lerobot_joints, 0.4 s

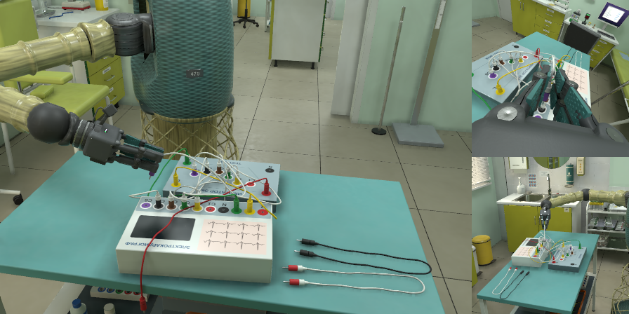R joints 80 64 98 104 141 48 -65, 750 -192 201, 13 90 -41, 99 -15 -1, 12. Torso joints 590. Camera 1601 -225 664, -85 23 -48, 25 97 2
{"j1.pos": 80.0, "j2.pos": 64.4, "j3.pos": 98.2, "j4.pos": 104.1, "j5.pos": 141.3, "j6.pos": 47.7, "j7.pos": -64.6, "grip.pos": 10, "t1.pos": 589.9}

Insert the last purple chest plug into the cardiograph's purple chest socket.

{"j1.pos": 75.4, "j2.pos": 65.6, "j3.pos": 97.9, "j4.pos": 104.5, "j5.pos": 142.7, "j6.pos": 43.8, "j7.pos": -69.5, "grip.pos": 0, "t1.pos": 590.0}
